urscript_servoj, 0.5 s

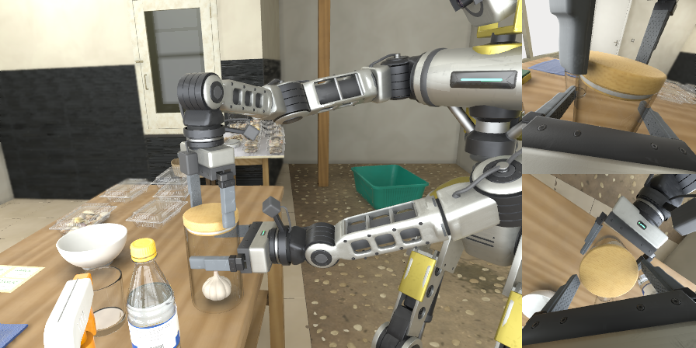R joints 80 22 -64 50 68 -101 24, 596 -219 184, 0 0 -100, 0 100 0, 110. L joints 58 -14 -90 35 -100 -16 -14, 603 -226 112, 65 -75 -8, -76 -66 0, 110. Torso joints 394. Camera 879 335 429, -56 -78 -28, -81 59 -4
servoj([1.3917, 0.3854, -1.1084, 0.8801, 1.1843, -1.7634, 0.4176]) # right
rq_move(1) # right
servoj([1.0190, -0.2369, -1.5764, 0.6109, -1.7405, -0.2811, -0.2417]) # left
rq_move(1) # left
set_torso([0.394])

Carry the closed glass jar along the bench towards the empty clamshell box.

servoj([1.3743, 0.3851, -1.1125, 0.8769, 1.1793, -1.7428, 0.4151]) # right
servoj([0.8618, 0.0106, -1.3664, 1.0676, -1.1818, -0.2168, -1.0720]) # left
rq_move(0) # left
